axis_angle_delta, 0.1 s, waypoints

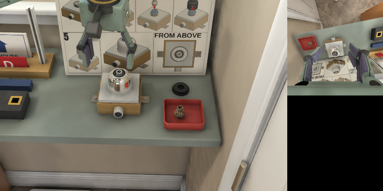R 583 -382 199, 0 0 -100, 42 91 0, 80. Camera 1 -317 691, 67 -16 -72, -23 -97 1

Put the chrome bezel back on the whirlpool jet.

done
